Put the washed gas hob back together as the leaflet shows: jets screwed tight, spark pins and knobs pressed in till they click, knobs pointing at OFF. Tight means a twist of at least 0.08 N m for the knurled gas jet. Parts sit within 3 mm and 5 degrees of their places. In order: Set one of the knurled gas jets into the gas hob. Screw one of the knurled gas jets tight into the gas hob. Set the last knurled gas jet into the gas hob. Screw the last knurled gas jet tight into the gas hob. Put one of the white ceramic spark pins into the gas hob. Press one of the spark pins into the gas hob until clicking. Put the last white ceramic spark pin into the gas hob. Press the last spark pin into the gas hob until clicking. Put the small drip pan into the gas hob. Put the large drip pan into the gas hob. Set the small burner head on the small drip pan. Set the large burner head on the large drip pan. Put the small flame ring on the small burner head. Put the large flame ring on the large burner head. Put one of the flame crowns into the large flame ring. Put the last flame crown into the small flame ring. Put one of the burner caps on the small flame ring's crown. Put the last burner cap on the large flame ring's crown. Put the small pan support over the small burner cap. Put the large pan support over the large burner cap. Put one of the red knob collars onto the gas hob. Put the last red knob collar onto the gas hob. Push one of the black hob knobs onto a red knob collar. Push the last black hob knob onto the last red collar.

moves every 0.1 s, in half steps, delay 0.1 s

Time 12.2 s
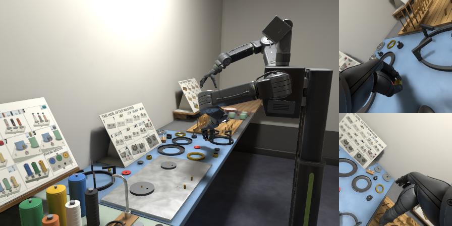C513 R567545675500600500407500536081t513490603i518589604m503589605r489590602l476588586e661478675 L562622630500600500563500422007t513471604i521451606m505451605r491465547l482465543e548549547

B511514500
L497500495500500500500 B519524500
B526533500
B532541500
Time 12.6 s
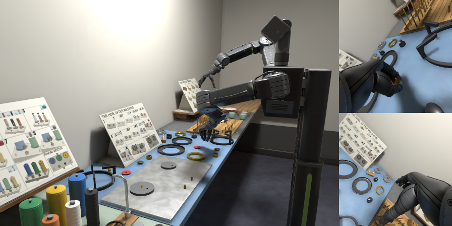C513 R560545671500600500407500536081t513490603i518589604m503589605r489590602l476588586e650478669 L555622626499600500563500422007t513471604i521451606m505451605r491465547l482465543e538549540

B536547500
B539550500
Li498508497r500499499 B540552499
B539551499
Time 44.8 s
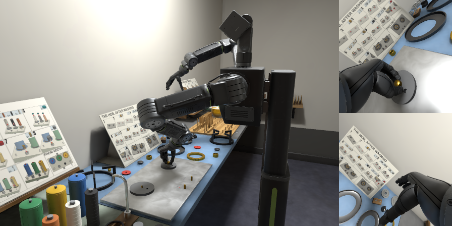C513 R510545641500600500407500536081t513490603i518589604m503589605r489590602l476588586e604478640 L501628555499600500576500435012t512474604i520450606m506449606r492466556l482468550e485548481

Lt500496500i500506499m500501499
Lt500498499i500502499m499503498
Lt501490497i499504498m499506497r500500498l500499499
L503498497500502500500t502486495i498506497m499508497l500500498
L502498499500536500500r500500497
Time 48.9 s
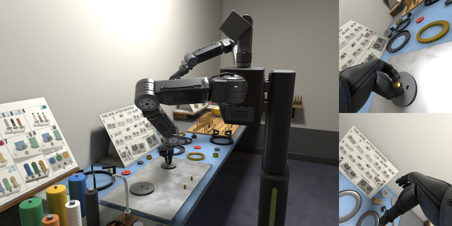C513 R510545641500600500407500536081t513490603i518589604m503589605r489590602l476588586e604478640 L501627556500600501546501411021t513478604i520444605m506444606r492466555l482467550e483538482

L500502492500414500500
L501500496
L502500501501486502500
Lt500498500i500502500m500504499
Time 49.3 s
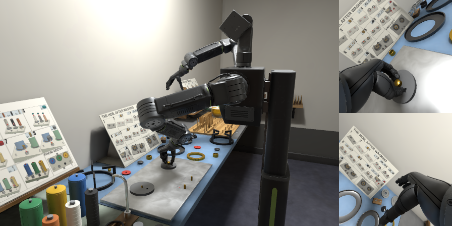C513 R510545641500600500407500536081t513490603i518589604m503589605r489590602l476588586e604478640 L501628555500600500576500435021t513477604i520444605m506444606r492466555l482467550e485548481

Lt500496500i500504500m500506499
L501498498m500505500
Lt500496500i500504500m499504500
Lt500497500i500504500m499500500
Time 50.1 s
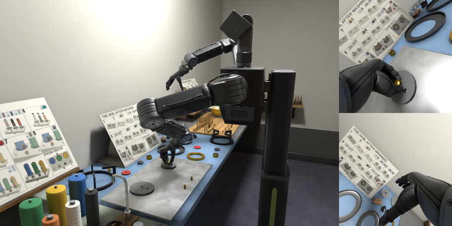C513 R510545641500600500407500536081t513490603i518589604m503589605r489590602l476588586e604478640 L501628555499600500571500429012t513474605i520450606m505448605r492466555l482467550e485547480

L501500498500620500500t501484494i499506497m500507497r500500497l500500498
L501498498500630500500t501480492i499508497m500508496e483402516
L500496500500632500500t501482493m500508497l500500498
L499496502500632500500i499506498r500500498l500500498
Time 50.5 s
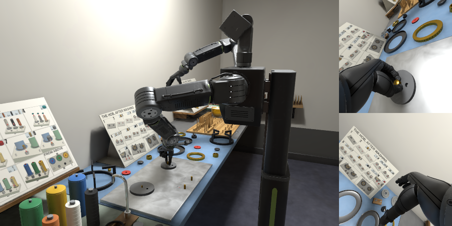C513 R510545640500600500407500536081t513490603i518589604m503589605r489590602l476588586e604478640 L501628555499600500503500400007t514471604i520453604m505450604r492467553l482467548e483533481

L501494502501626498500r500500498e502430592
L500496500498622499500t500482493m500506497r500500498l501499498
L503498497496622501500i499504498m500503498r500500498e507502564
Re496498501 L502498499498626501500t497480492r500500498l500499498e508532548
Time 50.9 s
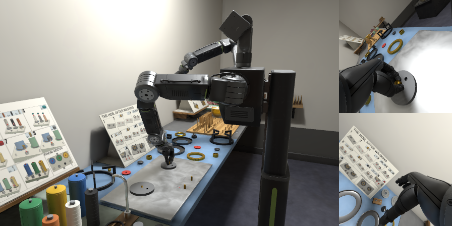C513 R510545641500600500407500536081t513490603i518589604m503589605r489590602l476588586e604478640 L501628555500600501433501426007t516472604i520453604m505452604r492467550l482466545e483525495

L502498499498630501500t497481493m500504498r500500498e508560539
L502498499498630501500r500499498l500500498e512572541
L501498498498600501500t496481493e511562534
L502498501498556501500
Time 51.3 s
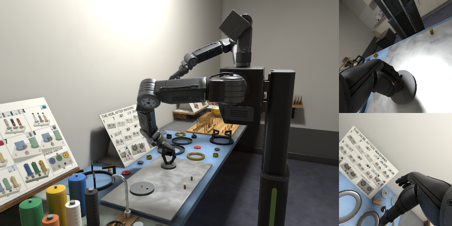C513 R510545641500600500407500536081t513490603i518589604m503589605r489590602l476588586e604477640 L501628555500600501400500492007t515471604i520452604m505451604r492466548l482466543e485535501

hold
Lm499507497r499499499l500499500
hold
L501498498
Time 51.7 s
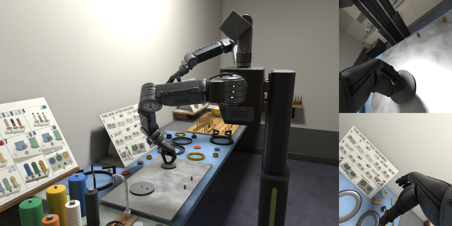C513 R510545641500600500407500536081t513490603i518589604m503589605r489590602l476588586e604478640 L501628554500600500400500501007t514471604i520452604m505450604r491465547l482465543e485536502

hold
hold
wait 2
L501498498
hold
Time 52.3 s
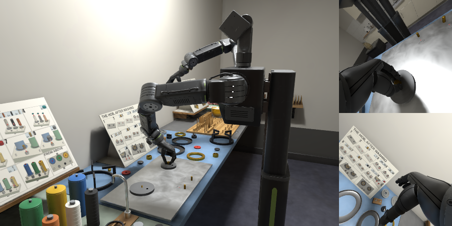C513 R510545641500600500407500536081t513490603i518589604m503589605r489590602l476588586e604478640 L501628554500600500400500501007t514470604i520452604m505450605r491465547l482465543e485536502

hold
hold
L504498499t498490496i499504499m500505498r500499500
L506498502500498500500t500498500i500501500m500501500r500499500e501508498
L506498502500494500500t500501500i500499500m500499500r500501500e499514487
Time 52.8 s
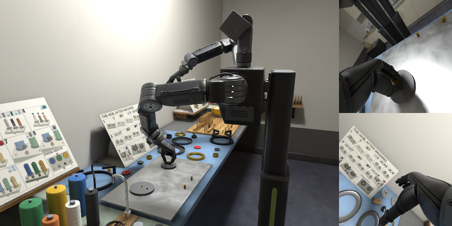C513 R510545641500600500407500536081t513490603i518589604m503589605r489590602l476588586e604478640 L501628554500600500400500501007t514471604i520452604m505450605r491464547l482465543e485537502

L504498499500486500500t500501500i500498500m500498500r500501500
L502498499500450500500t499501499i500497500m500497500
L502500499500410500500t499501499i500497500m500496500
L501500498502382501500t499502499i500497500
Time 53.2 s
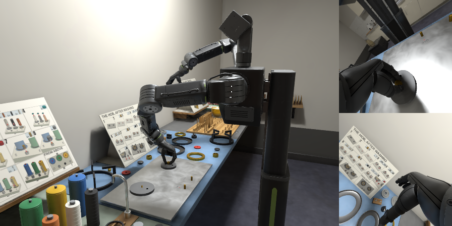C513 R510545641500600500407500536081t513490603i518589604m503589605r489590602l476588586e604478640 L501628555500600500401500483014t514475604i520449605m505448605r491465547l482465543e484537495

L501498496502372501500
L501496496502370501500
L504496499502374499500t500501500i500499500m500499500r500500502l500501502
L502496501505394497500i500498500r500501503l500501503e501444525
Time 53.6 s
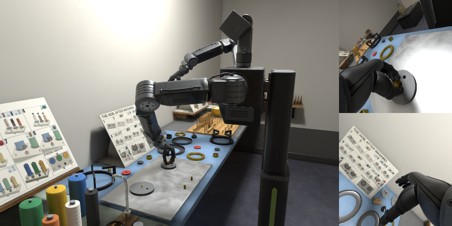C513 R510545640500600500407500536081t513490603i518589604m503589605r489590602l476588586e604478640 L501628555499600499442499419018t514476604i520447605m505445605r491465547l482465543e482528488

L499498498502418499500t499501501l501502504e501476511
L497500495499434502500
L498500491498440501500r500500502
L501500496500426500500i500499501l500500501e499534475
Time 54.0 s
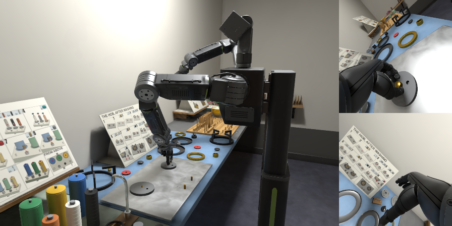C513 R510545641500600500407500536081t513490603i518589604m503589605r489590602l476588586e604478640 L501628555500600500490500401020t513478605i520445605m505445605r491466551l482467547e483525490

L502498501502402501500m501499501r500500502l500500501e500578446
L502500499500382500500r500500502l500500501e510624432
L502500492498374499500l500500501e521636454
L501502490500398500500r500500502l500500501
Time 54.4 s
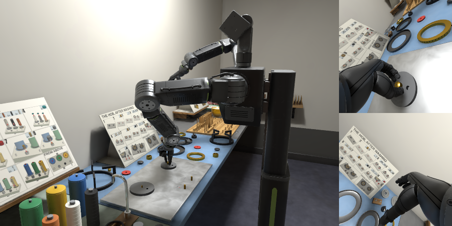C513 R510545641500600500407500536081t513490603i518589604m503589605r489590602l476588586e604477640 L501628556500600501540501408022t512478605i520444606m505444605r492466553l482467548e483535483

L500500494499442502500l500500501
L500500500501478502500r500500502
Lt500499500i500502500m500502500l500500501
Lt500494500i500506500m500506500
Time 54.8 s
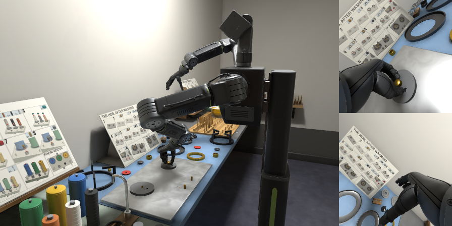C513 R510545641500600500407500536081t513490603i518589604m503589605r489590602l476588586e604477640 L501628555500600500576500435021t512477605i520444606m506444606r492466555l482467549e485549481

L502498499
Lt500495500i500506500m500506500
Lt500495500i500506500m500506500
Lt500500499i500506499m500501499
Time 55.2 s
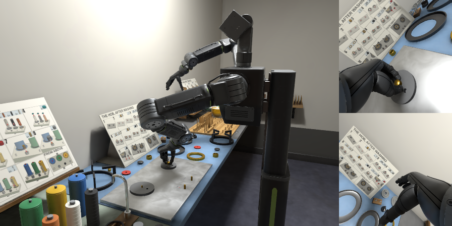C513 R510545641500600500407500536081t513490603i518589604m503589605r489590602l476588586e604477640 L501628555500600500576500435011t512473605i520450606m506449606r492466556l482467550e485549481

Lt501495498i499503499m500504498
Lt501487496i498505498m499507497r500500498l501500499
Lt502481494i498507497m499510496l501500498
L501498498500528500500t502485495i498506497m499508496r500500497
L501500498500572500500l501500498
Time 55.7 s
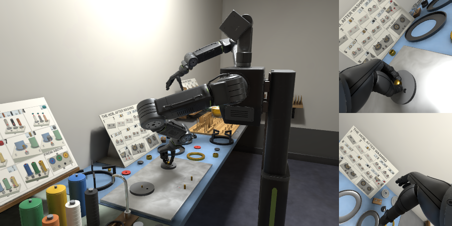C513 R510545641500600500407500536081t513490603i518589604m503589605r489590602l476588586e604477640 L501628555500600500575500434007t512471604i520452606m505451606r492466554l482467549e485548480

L501500498500610500500r500500498l500500498
L501498498500628500500t501484494i499507497r500500498
L502498499500632500500t500482493i499509497m500508497r500500498l500500498
L502498501500632500500t500480492m500509496r500500498
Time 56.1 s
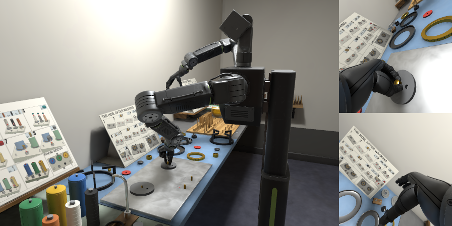C513 R510545640500600500407500536081t513490603i518589604m503589605r489590602l476588586e604477640 L501628555499600500521500402007t514471604i520452605m504451605r492467551l482467546e483535479

L501496502502628501500r500500498l500499498e499416597
L500496500500620500500r500500498
L501498498496618501500i498506498m500506497r500499498l500499498e507488572
L502498499496620501500e506518553
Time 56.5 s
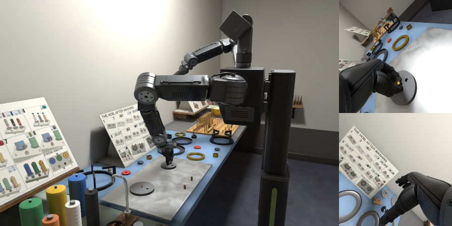C513 R510545640500600500407500536081t513490603i518589604m503589605r489590602l476588586e604478640 L501628555499600502447501415007t513473605i520454605m504453605r492467549l482466544e483524494

Re498500501 L502498499498626501500e508548539
L502498499498630501500e510566540
L501498498498618501500t500479492i499507497r500499499l500499499e511572534
L500500500498578501500
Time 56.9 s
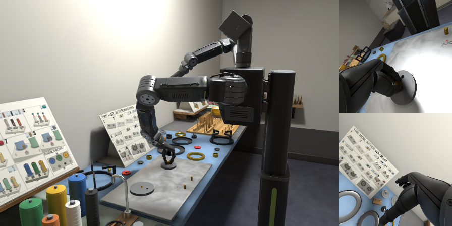C513 R510545641500600500407500536081t513490603i518589604m503589605r489590602l476588586e604477640 L501628555500600501403500477007t513472605i519453605m504452605r492466548l482465543e484534500

hold
hold
Lt499480492r499499500
hold
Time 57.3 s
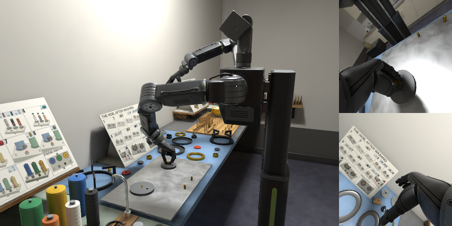C513 R510545641500600500407500536081t513490603i518589604m503589605r489590602l476588586e604478640 L501628555500600500400500501006t513471604i520453605m504452605r492465547l482465542e485537502

Lt499487496i499506498m500505498r500499500
Lt500497499i500501499m500501499r501500500e501508498
L504498499500498500500t501501500i500499500m500499500r501501500
L502498499500494500500t500501500i500498500m500499500r500501500e499516489
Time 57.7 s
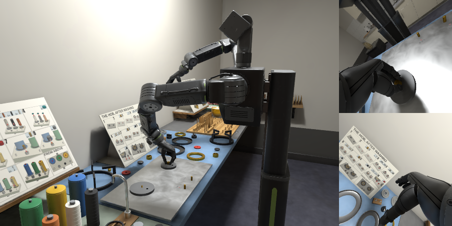C513 R510545641500600500407500536081t513490603i518589604m503589605r489590602l476588586e604478640 L501628555500600500400500501008t513472605i521452605m504451605r492464547l482465542e485537502

L502498499500480500500t500501500i500498500m500498500e497512474
L502500499502442501500t500502500i500497500m500497500
L502500499502404501500t500505500i499493500m500494500r500500502l500501501
L501498496502378501500t499505499l500502504
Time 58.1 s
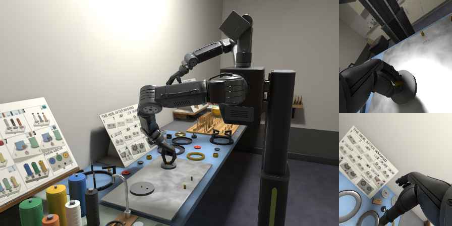C513 R510545641500600500407500536081t513490603i518589604m503589605r489590602l476588586e604477640 L501628555499600500402499480014t513475605i521449605m504449605r492465547l482465542e484538494

L501498496502370501500t500505499r500501505l500501503
L501498498502370499500t500503500m501498500r500501503l501501505
L504496501505378497500t500499500l500500503
L502496501505402497500r500500502e501446527
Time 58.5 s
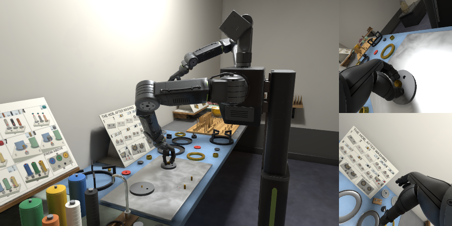C513 R510545640500600500407500536081t513490603i518589604m503589605r489590602l476588586e604477640 L501628555499600500445499417024t513480604i520444605m505444605r492466552l482466547e482528488

L499498498502426501500l500500501e501474513
L498502493498440501500
L498502491498446501500r500500503l501501502
L501500496500438500500r500500502l500500501e498524483
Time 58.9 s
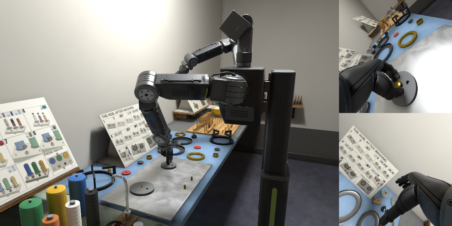C513 R510545641500600500407500536081t513490603i518589604m503589605r489590602l476588586e604477640 L501628555500600501485501401022t513478604i520444605m505444605r492466553l482466549e483525490

L502498501502414501500l500500501e499558458
L502500501502390501500e507608438
L502500494500376500500e517634445
L501500490498388499500
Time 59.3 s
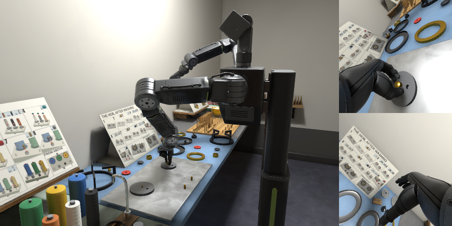C513 R510545641500600500407500536081t513490603i518589604m503589605r489590602l476588586e604477640 L501628556500600501543501410022t513478604i520444605m505444605r492466555l482467550e483540481

L500500492500428500500
hold
L501500502501492502500
Lt500496500i500504500m500504500
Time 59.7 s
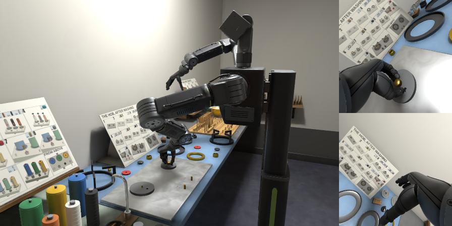C513 R510545641500600500407500536081t513490603i518589604m503589605r489590602l476588586e604478640 L501628554500600500575500434022t513478604i520444605m505444605r492466555l482467550e485548481

Li500505500m500505500
L501498498t500496500i500505500m500505500
Lt500497500i500505500m500505500
Lt500497500i500505500m500505500
